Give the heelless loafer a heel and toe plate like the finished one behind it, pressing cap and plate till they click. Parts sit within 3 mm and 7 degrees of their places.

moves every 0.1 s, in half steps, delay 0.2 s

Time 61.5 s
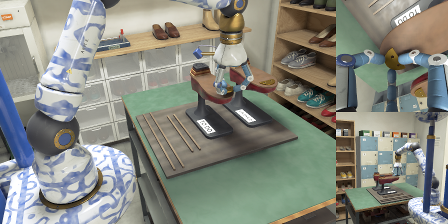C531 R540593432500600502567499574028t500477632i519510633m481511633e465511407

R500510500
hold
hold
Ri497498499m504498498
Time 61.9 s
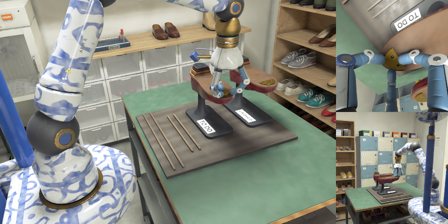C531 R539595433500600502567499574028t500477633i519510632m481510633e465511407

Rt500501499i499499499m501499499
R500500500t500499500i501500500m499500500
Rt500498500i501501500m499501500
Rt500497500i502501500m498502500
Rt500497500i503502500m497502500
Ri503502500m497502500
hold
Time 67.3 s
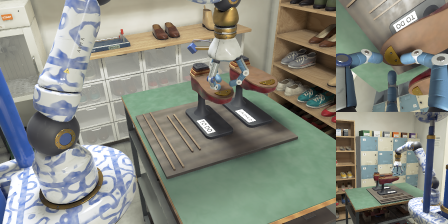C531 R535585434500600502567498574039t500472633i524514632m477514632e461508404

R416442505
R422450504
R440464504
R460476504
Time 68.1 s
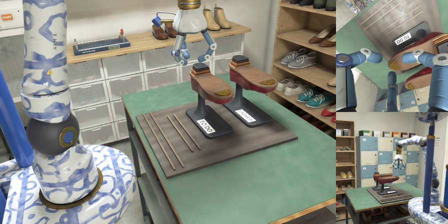C531 R514569435500600503567498574040t500472633i524514633m476514632e445501391

hold
hold
hold
hold
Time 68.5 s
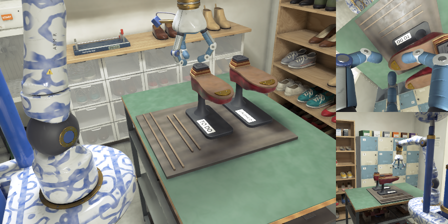C531 R514569435500600503567498574040t500472633i524514633m476514632e445501391

hold
hold
hold
hold
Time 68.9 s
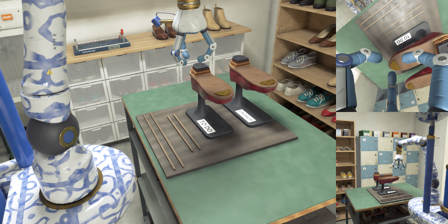C531 R514569435500600503567498574040t500472633i524514633m476514632e445501391

done
